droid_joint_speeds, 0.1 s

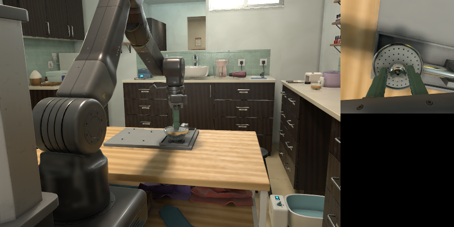R joints 3 48 74 0 59 68, 624 -97 88, 0 0 -100, 95 32 0, 35. Torso joints 487. Base. Camera -459 -353 360, 95 24 -20, 24 -97 -2

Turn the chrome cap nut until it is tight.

[0.00, 0.01, -0.04, 0.00, 0.08, -1.97, 0.68, 0.000, 0.000, 0.000, 0.00]
